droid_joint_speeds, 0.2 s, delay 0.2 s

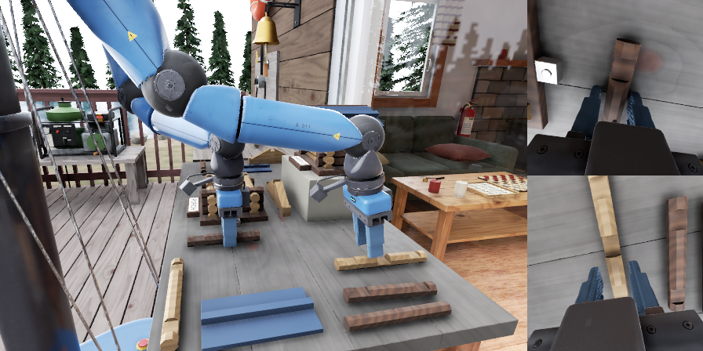R joints 4 27 54 1 -70 -3, 634 -256 53, 21 -1 -98, -2 -100 0, 36. L joints -49 14 69 0 -83 49, 368 -109 16, 0 0 -100, 0 -100 0, 36. Torso joints 794. Base. Camera 314 -715 362, 20 93 -31, 98 -21 2

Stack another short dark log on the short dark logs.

[0.00, 0.00, 0.00, 0.00, 0.00, 0.00, 0.62, 0.00, 0.00, 0.00, 0.00, 0.00, 0.00, 1.00, 0.000, 0.000, 0.000, 0.00]
